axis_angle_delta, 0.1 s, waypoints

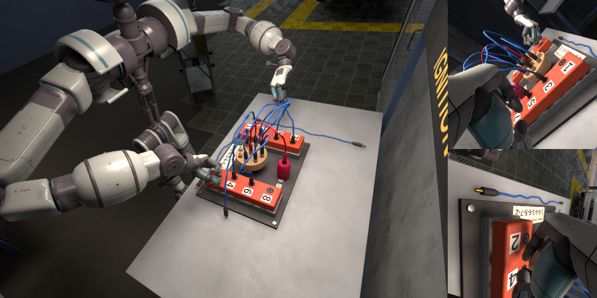R 449 -176 109, 74 17 -65, -47 83 -31, 7, tips 24 39 133, 26 78 135, 8 54 93. L 523 299 162, 32 -25 -91, 2 97 -26, 6, tips 24 -39 133, 26 -77 135, 9 -54 93. Base. Camera 800 -596 807, -43 57 -70, 87 48 -14

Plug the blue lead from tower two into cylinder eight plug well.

right position: 1.2 -4.1 0.5; rotation: -0.32 -0.08 0.94 4.8; thumb: 0.0 0.0 0.0; index: 0.0 0.0 0.0; middle: 0.0 0.1 0.0
left position: 0.0 0.0 0.0; gripper: 0.6; thumb: 0.0 0.0 0.0; index: 0.0 0.0 0.0; middle: 0.0 0.0 0.0
base: 0.0 0.0 0.0
